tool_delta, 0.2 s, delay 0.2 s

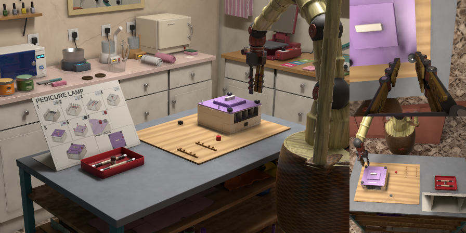R 375 658 2394, 0 100 1, 76 -1 65, 35. Base. Camera 844, 0 31 95, 100 0 0

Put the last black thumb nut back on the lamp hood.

R569421463501500418500 B500500500
